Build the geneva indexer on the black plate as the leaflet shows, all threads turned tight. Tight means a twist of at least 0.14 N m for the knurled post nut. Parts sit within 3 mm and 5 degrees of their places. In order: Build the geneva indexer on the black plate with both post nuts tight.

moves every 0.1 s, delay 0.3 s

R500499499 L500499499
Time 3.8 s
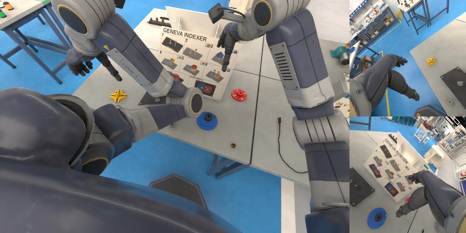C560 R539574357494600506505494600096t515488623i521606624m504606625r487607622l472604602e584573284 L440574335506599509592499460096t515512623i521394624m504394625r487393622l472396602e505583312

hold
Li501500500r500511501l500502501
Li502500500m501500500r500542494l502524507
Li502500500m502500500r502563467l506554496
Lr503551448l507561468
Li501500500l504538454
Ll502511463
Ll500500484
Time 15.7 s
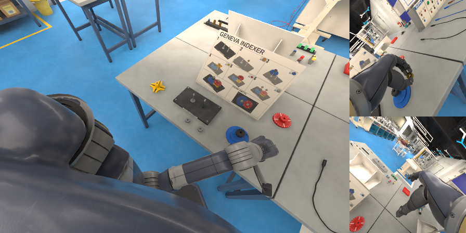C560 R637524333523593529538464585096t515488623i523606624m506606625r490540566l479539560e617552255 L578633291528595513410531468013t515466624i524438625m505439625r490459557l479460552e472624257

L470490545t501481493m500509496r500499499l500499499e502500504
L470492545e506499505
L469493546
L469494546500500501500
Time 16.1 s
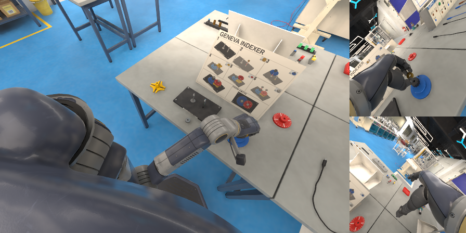C560 R637524333523593529538464585096t515488623i523606624m506606625r490540566l479539560e617552255 L566627311532594515412535469013t515466624i524438625m505439625r490458556l478459551e468625261

L469496547499500504500t502482494r499499500
L470498547497500507500
L472500546495499511500
L473502545493499515500
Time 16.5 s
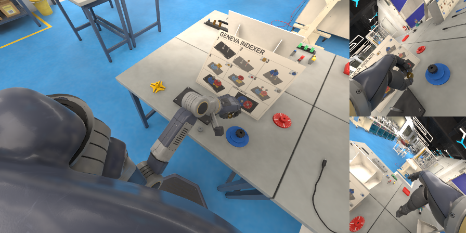C560 R637524333523593529538464585096t515488623i523606624m506606625r490540566l479539560e617552254 L552625332529595514411532469013t515466624i524438625m506439625r490458556l478458551e475624265

L475505541493500515500
L479509534494500513500e523480533
L485511523496500510500t502483494i498509497m500508497
L492511511498500506500
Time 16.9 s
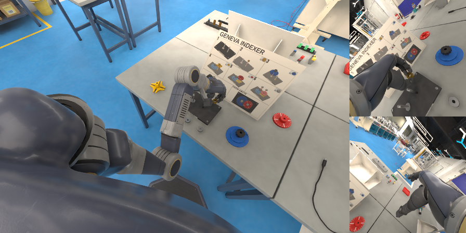C560 R637524333523593529538464585096t515488623i523606624m506606625r490540566l479539560e617552254 L540627351510599504406511466013t515467624i524438625m506439625r489457556l478458551e491616279

L496510504
L498506501
L499503500
hold
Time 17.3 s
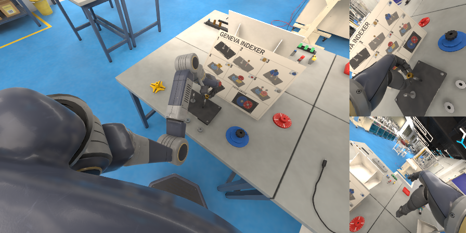C560 R637524332523593529538464585096t515488623i523606624m506606625r490540566l479539560e617552254 L536632358500600500406500467013t515467624i524438625m506439625r489457556l478458551e494613285

L499500499
hold
hold
hold
L499500499
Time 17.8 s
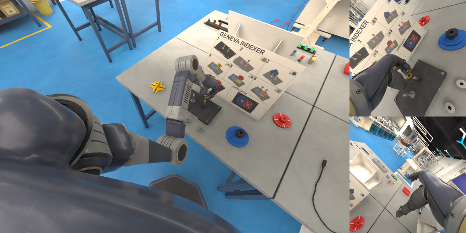C560 R637524332523593529538464585096t515488623i523606624m506606625r490540566l479539560e617552254 L536633358500600500406500466013t515467624i524438625m506439625r489457556l478458551e493613285

L498502499
L498505499
L498508499
L498509499
L498510499
L499512499
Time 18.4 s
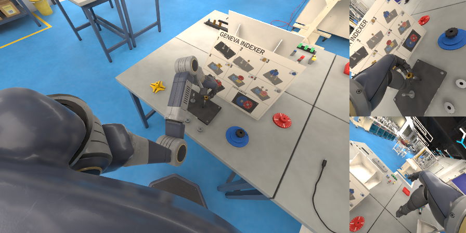C560 R637524332523593529538464585096t515488623i523606624m506606625r490540566l479539560e617552254 L535635358500600500406500466013t515467624i524438625m506439625r489457556l478458551e492614284

L499515499
L499517499
L499520499
L499520500
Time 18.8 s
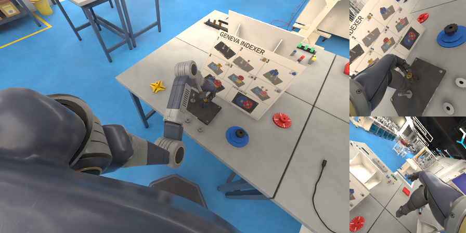C560 R637524332523593529538464585096t515488623i523606624m506606625r490540566l479539560e617552254 L535640358500600500406500466013t515467624i524438625m506439625r489457556l478458551e490616283

L499519500
L498516499
L499513499
L499508499
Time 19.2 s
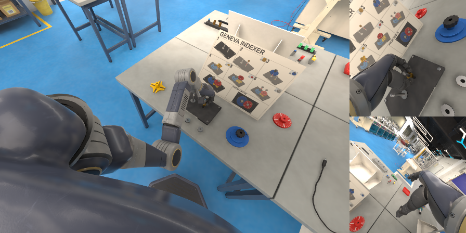C560 R637524332523593529538464585096t515488623i523606624m506606625r490540566l479539560e617552254 L535649358500600500406500466013t515467624i524438625m506439625r489457556l478458551e488618281

L499504499
hold
hold
hold
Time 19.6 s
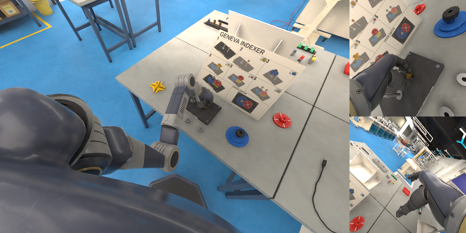C560 R637524332523593529538464585096t515488623i523606624m506606625r490540566l479539560e617552254 L535654358500600500406500466013t515467624i524438625m506439625r489457556l478458551e486618280

R493505498500502501500t500508501i500489501m500492500 Lt501492497i499505498m500504498
R485511496500505502500t500512501i500485501m500488500 Lt500499500i500500501m500501500
R475520494500508504500t500512501i501487500m500488500e500517498 L499500500t500501500i500498500m500498500
R467528492500511505500t500512500i501489500m500488500e499521499 L498499500t500502500i500497500m500497500
R463534491500513506500t500513500i500488500m500488500 L498497499t500503500i500496500m500496500
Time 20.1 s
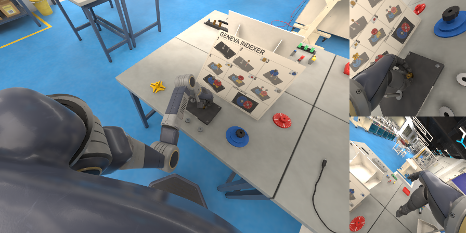C560 R635526332523593529541464584093t515492624i523599626m506602625r490540566l479539560e617554254 L535654358500600500406500466014t515467624i524438625m506439625r489457556l478458551e487618281

R461536491499514507500t500513500i500489500m500488500 L498492499t500509500i500492500m500492500r500501502l500501501e506498501
R461537490499515507500t500505500i500495500m500494500 L499485500t500509500m500492500r500500504l501502505
R462538490498515507500t500504500i500497500m500495500 L500479500r500501503l500501504
R463539491498515507500t500503500i500499500m500496500e496510503 L499474499r500502506l501502504
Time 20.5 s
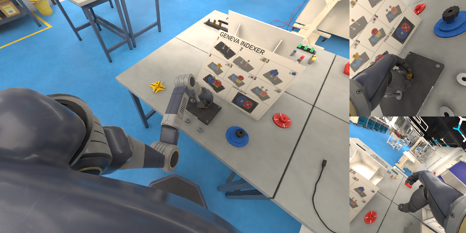C560 R621540328520595526557467575061t515508624i524582625m506586625r490540566l479539560e615564255 L535653358500600500406500466021t515470624i524435625m506435625r489457556l478458551e487618281

R464540492498515506500t500502500i500498500m500498500e509487489 L499473499l501501504
R466542491498515506500t501512499i499493500m500494499r500501498l500501498e515470483 L499473500r500501505l501501504
R469543491498515506500t500503500i500498500m500498500r500501500l500500499e512466488 L497474500501500500500r500500502
R471544492498515506500t500499500i500502500m501500500e504469499 L491476503504502499500r500500502
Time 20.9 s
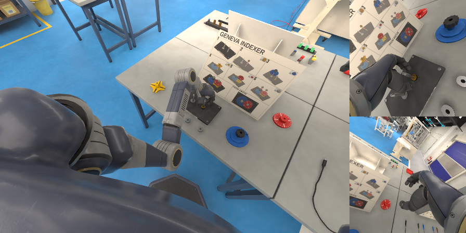C560 R605557324516597520576475560050t515514624i524578625m506579625r490540566l479539560e615567255 L535644358500600500406500466035t514478624i524428625m506428625r490459562l478461556e490616282

R472545493498515506500m500502500r500500501l500500501e498477508 L484479508507504497500l500500501
R473546494498515506500e493485515 L475484513510506496500
R475547494498515505500e491492519 L466489517512507495500
R477548494497516505500e488502521 L461493520513508495500
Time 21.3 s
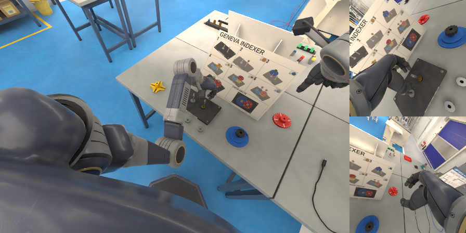C560 R592577321512598515589483541045t515518624i524577625m506577625r490541566l479539559e617554254 L533633359502600505405503468036t514479624i524428625m506428625r490460565l479461559e491615285

R479549495497516505500e488503521 L458496522513508496500
R483550496497515504500e486500521 L456499524511509498500
R486551496497515504500e486498520 L455501525509509500500
R489552497497516504500e485498520 L455502526508509501500
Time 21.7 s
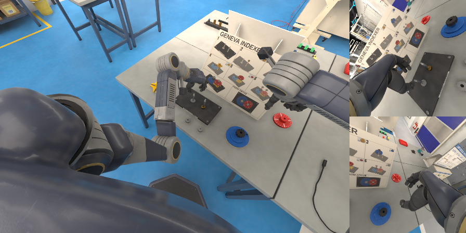C560 R582599318507599509598491519048t515516624i524578625m506578625r490540566l478539560e612553263 L519628368510597522403515481036t514479624i524428625m506428625r490460566l478461559e486617288

R492551498497515504500e483503519 L454503525508509501500e494495518
R494546498498513503500e486513514 L454504526507509501500e484488531
R496540498498511502500e490521509 L455507526505509503500e479487534
R498529499498507502500 L456511525503509504500e477485534
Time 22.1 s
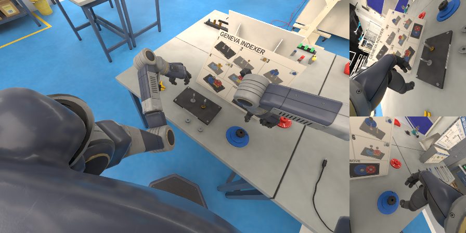C560 R576622316503600503600497496048t515516624i524578625m506578625r490540566l478539560e605553272 L499628380514593534401517497036t514479624i524428625m506428625r490460566l478461559e482614299

R500518499 L460514524500509505500e476482533
R500509499500501500500 L466518520498507506500
R500504499 L475521514498506505500
L486519508499504504500
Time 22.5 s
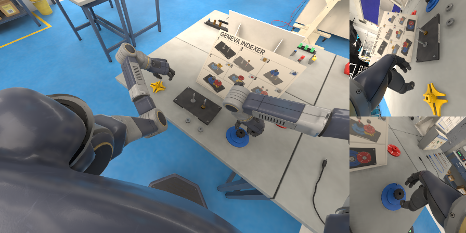C560 R575638316500600499598500482048t515516624i524578625m506578625r490540566l478539560e602560274 L479633391516591538401512511036t514479624i524428625m506428625r490460566l478461559e472607314

L495514503
L499508499
L500504498
L501502499500500500500
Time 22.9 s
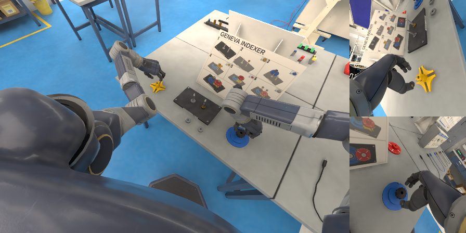C560 R575640316500600499598500482048t515516624i524578625m506578625r490540566l478539560e602561274 L470642397513593534402507519036t514479624i524428625m506428625r490460566l478461559e465604319

hold
L500499499
hold
hold
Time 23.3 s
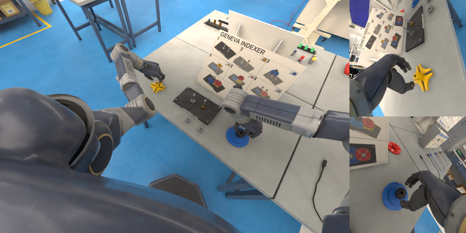C560 R575640316500600499598500482048t515516624i524578625m506578625r490540566l478539560e602561274 L470644397513593534402506519036t514479624i524428625m506428625r490460566l478461559e465604319

hold
R501500498 L501499498
R502500498
L501499498
hold
R500500499
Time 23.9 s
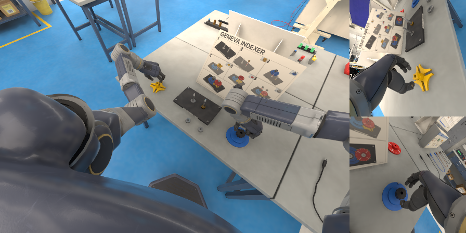C560 R575640316500600499598500482048t515516624i524578625m506578625r490540566l478539560e602561274 L470644397513593534402506519036t514479624i524428625m506428625r490460566l478461559e465604319

hold
R500501499
R500503499
R500507499
R501512500501500500500
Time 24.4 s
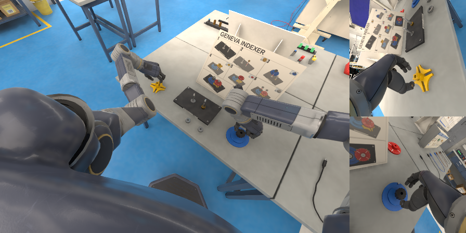C560 R575641316500600499598500482048t515516624i524578625m506578625r490540566l478539560e602561274 L470644397513593534402506519036t514479624i524428625m506428625r490460566l478461559e465604319

R501514500
R500513500
R500510499
R500506499
